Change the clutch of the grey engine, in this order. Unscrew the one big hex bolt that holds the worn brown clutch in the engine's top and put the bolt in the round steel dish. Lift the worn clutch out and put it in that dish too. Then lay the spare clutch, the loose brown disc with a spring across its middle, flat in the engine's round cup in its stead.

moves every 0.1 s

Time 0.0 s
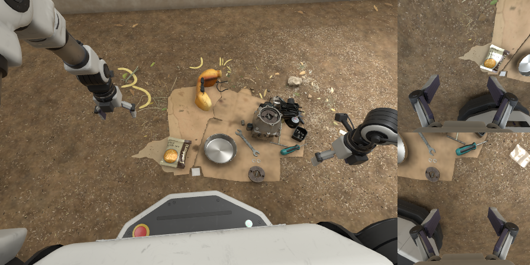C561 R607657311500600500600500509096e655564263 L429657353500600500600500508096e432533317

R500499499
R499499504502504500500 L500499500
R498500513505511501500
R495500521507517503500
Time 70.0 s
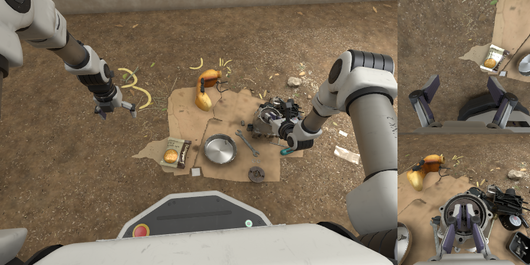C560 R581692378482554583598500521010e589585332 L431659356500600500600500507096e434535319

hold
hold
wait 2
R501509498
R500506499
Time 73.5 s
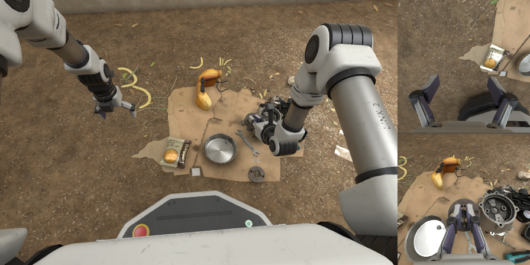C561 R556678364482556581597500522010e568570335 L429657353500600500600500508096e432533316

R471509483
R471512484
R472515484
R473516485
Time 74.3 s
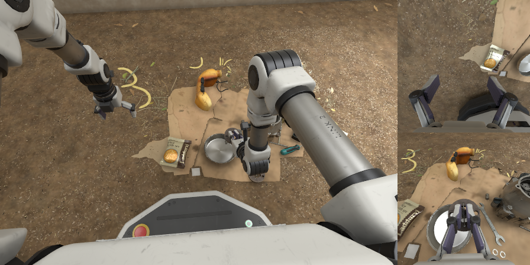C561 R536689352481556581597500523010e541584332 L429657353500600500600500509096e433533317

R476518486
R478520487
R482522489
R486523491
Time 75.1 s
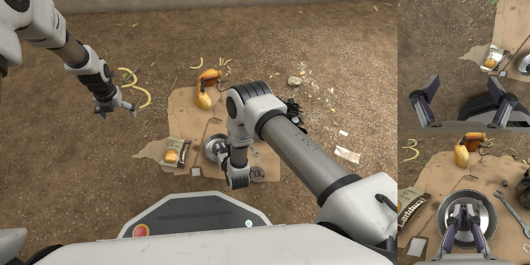C561 R526708347483556581598500521010e533603325 L431659355500600500600500507096e433535318

R501515499
R501514500
R500510499
R500505500
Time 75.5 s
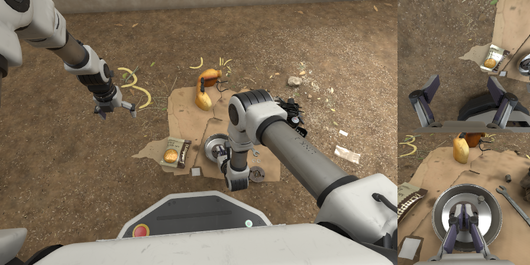C561 R526714347483556581598500521004e535608324 L431659355500600500600500507096e433535318

hold
hold
R500488500
R501476500
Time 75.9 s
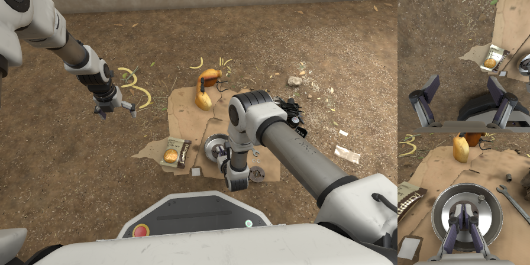C561 R526713346482556581598500521004e535607324 L431659355500600500600500507096e433535318

R505465498496503500500
R510462496491506501540
R518466494487508502540
R523474492484510502540
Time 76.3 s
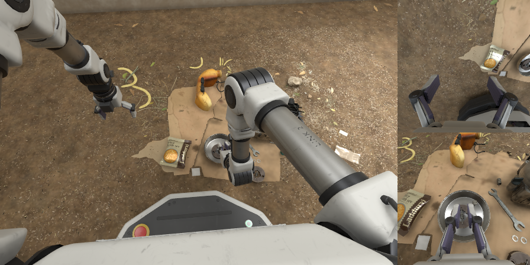C561 R530700345486564576599503515027e531591328 L431659355500600500600500507096e433535318

R527483490483511502540
R527489488483511502538
R526494487483511502500
R525497486482511502500
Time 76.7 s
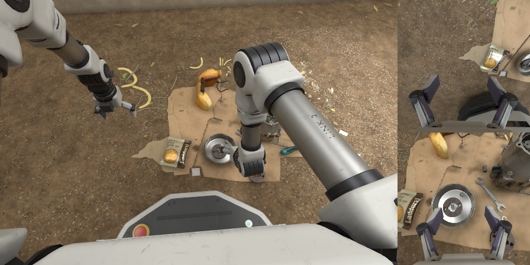C561 R539695341494578562600508501086e535579331 L431659355500600500600500507096e433535318

R524499485482511501500
R524502484482510501500
R523504484482510502500
R523505484482511502500
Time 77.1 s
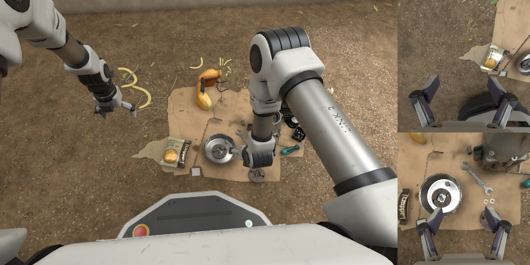C561 R548696335499590543599508486086e543572333 L431659355500600500600500507096e433535318

R523505483482511502500
R523505482481511502500
R524506481482511502500
R526508481482510501500
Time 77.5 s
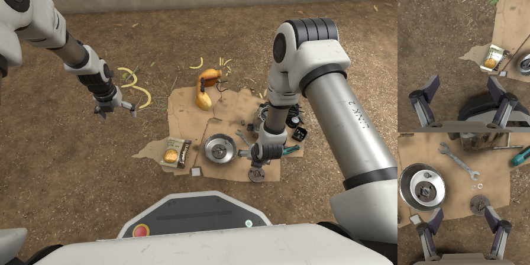C561 R556696328500598521596506471086e554567335 L429657353500600500600500508096e432533317

R527513480483510501500
R524517482485509501500
R516521487489507501500
R508521494
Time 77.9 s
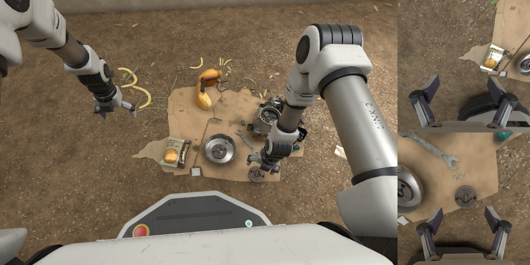C561 R565702322500600502592501460086e566571336 L429657353500600500600500508096e432533317

R502514498498501500500
R500506499
hold
hold
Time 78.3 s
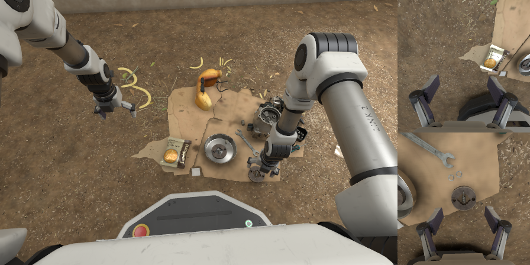C561 R565706321500600500591500459086e566575335 L429657353500600500600500508096e432533317

R500510500
R500521500
R501529500
R501527500
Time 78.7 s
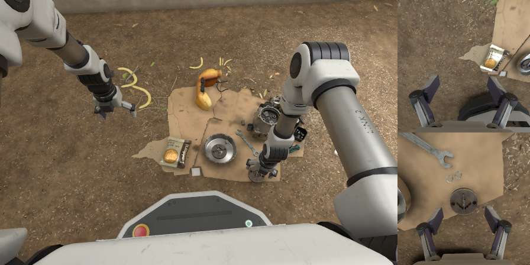C561 R565713321500600500591500459086e565581335 L429657353500600500600500508096e432533317

R500522500500500500500
R500516500
R500508500
hold
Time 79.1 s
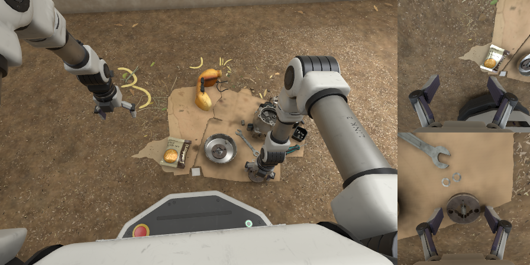C561 R565720321500600499591500459086e565588334 L429657353500600500600500508096e432533317

hold
R500499500500500500479
hold
hold
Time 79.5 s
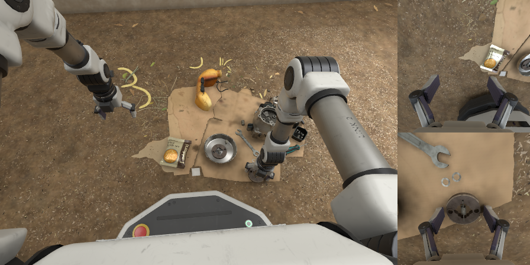C561 R565720321500600499591500459073e565588334 L429657353500600500600500509096e432533317

hold
hold
hold
R500499500500500500494
hold
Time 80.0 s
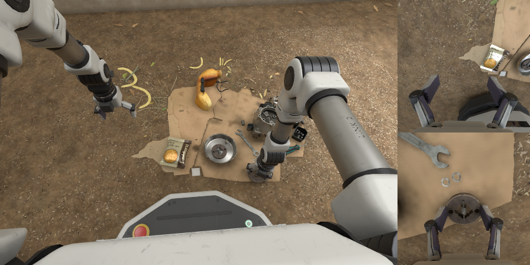C561 R565720321500600499591500459070e565588334 L429657353500600500600500509096e432533317

hold
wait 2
R500488500
R500475500
R500459502500499500500
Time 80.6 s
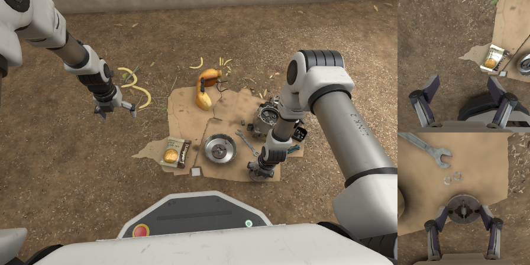C561 R565714321500600500591500459070e565584335 L429657353500600500600500508096e432533316

R501450505500498501500
R503446514499494502500
R506447524498489503500
R508451534498484504500
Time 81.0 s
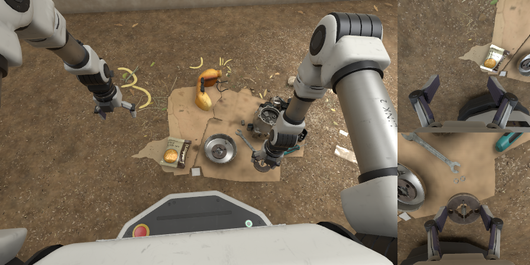C561 R567695327497600498595502468070e570565335 L429657353500600500600500508096e432533317

R509457538499481505500
R510463539500480504500
R510468539501479503500
R510475539501479501500
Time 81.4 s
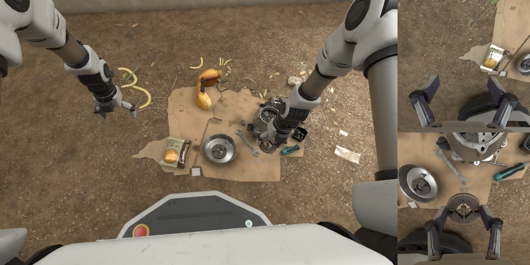C561 R570681342492600496600507494070e578550332 L429657353500600500600500508096e432533317

R510482541501479499500
R511489542502479498500
R512494546503479497500
R513498550504480496500
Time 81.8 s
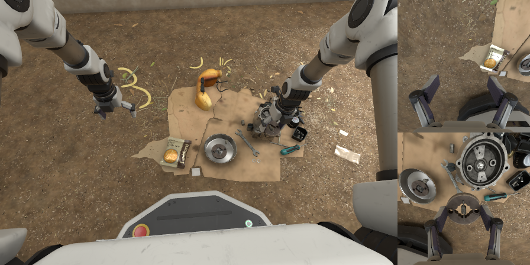C561 R574678358495600496597505522070e579549332 L429657353500600500600500509096e432533316

R514499553504483495500
R513502551504489496500
R511506543
R507513529
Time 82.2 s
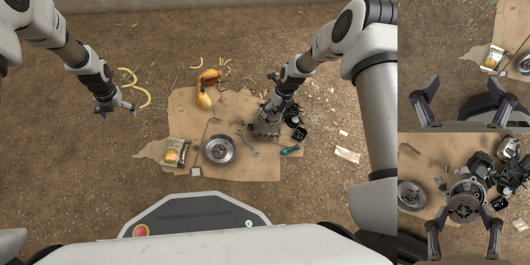C561 R579680376500600499594501535070e577557334 L429657353500600500600500508096e432532316

R504517514
R501514504
hold
hold
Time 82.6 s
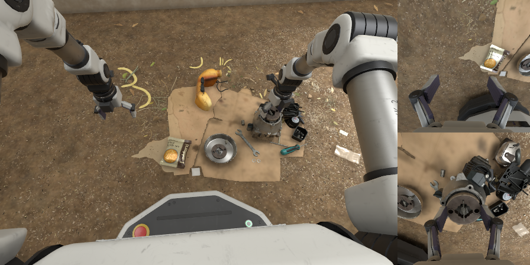C561 R579684378500600500594500534070e576564334 L429657353500600500600500508096e432532316

hold
hold
R501501499
R501504499
R501506499
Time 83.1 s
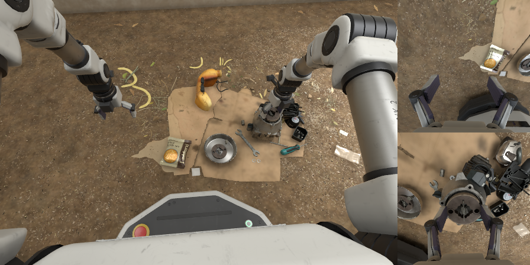C561 R580686378500600500594500534070e576565334 L429657353500600500600500509096e432532316

R500505499
R500503499500500499500
R500502499
hold
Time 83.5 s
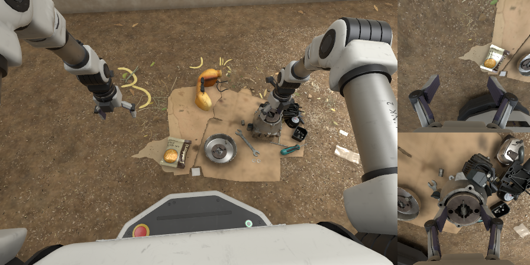C561 R580687378501600500594500534070e576567335 L429657353500600500600500508096e432532316

R500499500
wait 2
R500499500500500500510
R500499500500500500507
hold
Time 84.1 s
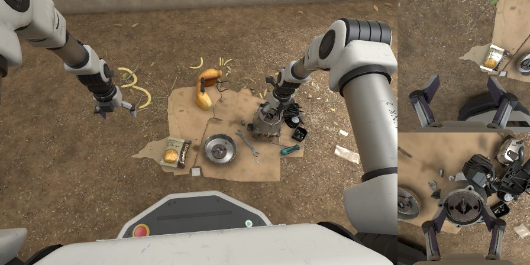C561 R580687378500600500594500534077e576567335 L429657353500600500600500508096e432533316

R500499499
hold
hold
R500496500500500500503
R500490500
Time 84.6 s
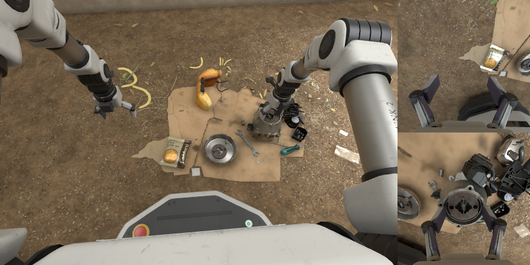C561 R580687378500600500594500534077e576567335 L429657353500600500600500508096e432533316

R500481497
R500472494
R500463488
R501457481
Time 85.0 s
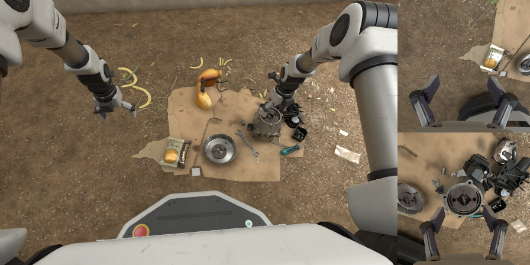C561 R580678376500600500594500534080e577557333 L429657353500600500600500508096e432533316

R502456475
R502459472
R502468474
R502477479
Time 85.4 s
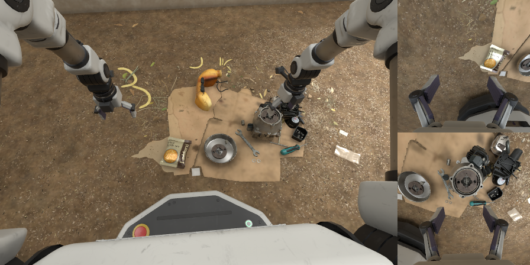C561 R581663367500600501594500534080e582540328 L429657353500600500600500508096e432533317

R501486486
hold
hold
hold
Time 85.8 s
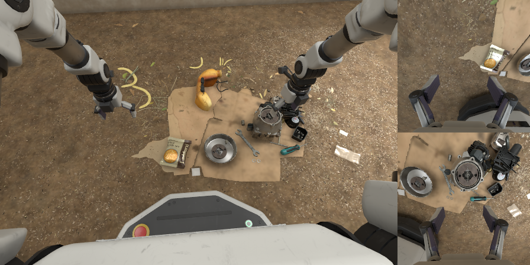C561 R581660363500600500594500534080e584536326 L429657353500600500600500509096e432533317

hold
hold
hold
hold
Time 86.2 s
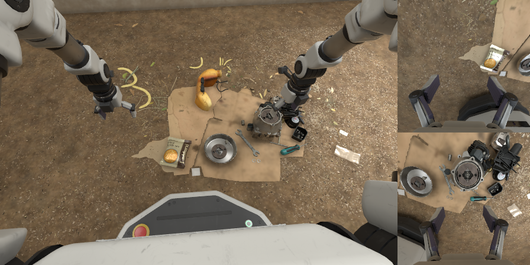C561 R581660363500600500594500534080e584536327 L429657353500600500600500509096e432533316

hold
hold
hold
hold
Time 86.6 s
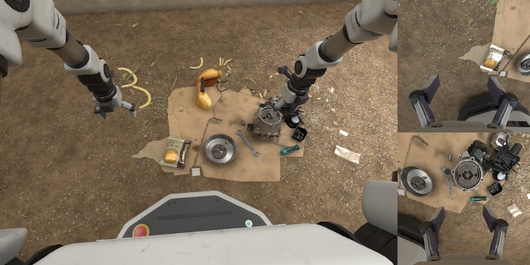C561 R581660363500600500594500534080e584536327 L429657353500600500600500508096e432533316

done
